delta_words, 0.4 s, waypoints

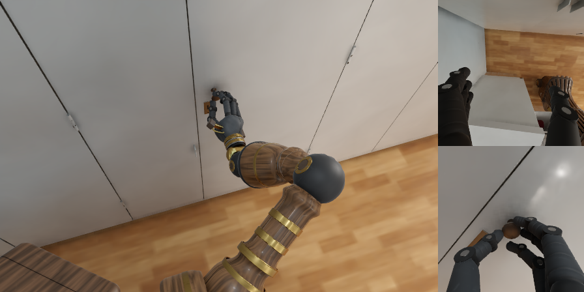R 0 952 696, -30 0 95, 64 -74 21, 27, tips 0 -22 145, 23 13 146, 0 23 147, -23 -3 142. L -1040 820 210, 0 100 0, 96 0 29, 126, tips 0 76 145, 23 -74 147, 0 -74 147, -23 -74 147. Camera 1865, 0 87 49, 100 0 0

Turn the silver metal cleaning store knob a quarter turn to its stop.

R right 1 tipaway 0 open 12t500491500i500511500m500508500r500511502 L near 1 tipaway 0
